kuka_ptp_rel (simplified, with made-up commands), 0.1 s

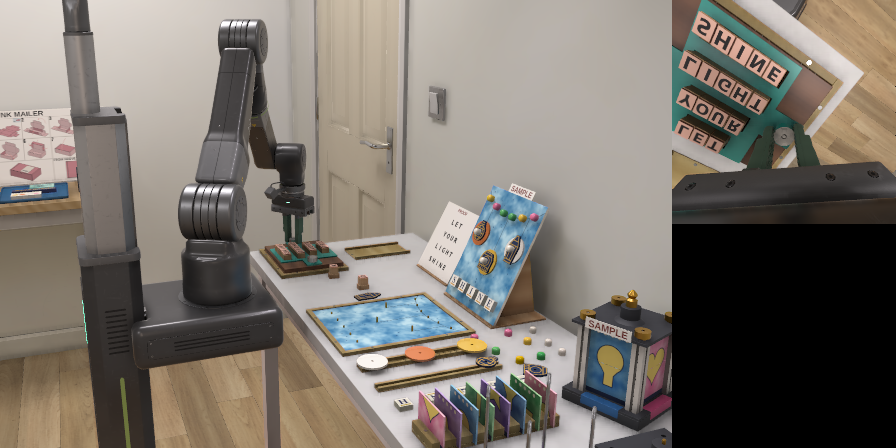R joints -61 47 92 0 40 23, 347 387 41, 0 0 -100, -61 79 0, 23. Torso joints 463. Base. Camera -217 -1478 653, 33 90 -28, 94 -35 -1

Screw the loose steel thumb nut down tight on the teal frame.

PTP_REL {A1 0.02, A2 -0.01, A3 0.02, A4 0.05, A5 -0.05, A6 7.84}
GRIP(0.4)
